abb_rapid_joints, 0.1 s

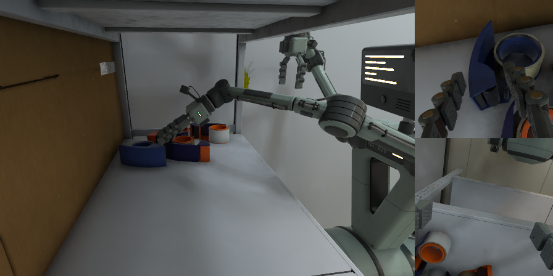R joints 166 42 -118 93 -35 115 -131, 356 -215 1208, 0 0 -100, 0 100 0, 116. L joints 117 -15 -114 38 -98 62 64, 815 -127 1069, 83 5 -56, 6 -100 0, 51. Torso joints 272. Camera 769 599 1313, -13 -93 -33, -99 13 0
T_ROB_R: MoveAbsJ [166.4,42.0,-118.2,92.6,-34.6,115.2,-130.6], vmax, fine, tool0;
T_ROB_R: g_MoveTo 116.0;
T_ROB_L: MoveAbsJ [117.3,-15.2,-114.3,38.4,-97.8,61.6,64.2], vmax, fine, tool0;
T_ROB_L: g_MoveTo 50.7;
Set_torso [272.0];

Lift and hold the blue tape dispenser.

T_ROB_L: MoveAbsJ [114.8,-15.6,-115.4,36.9,-99.0,60.1,64.8], vmax, fine, tool0;
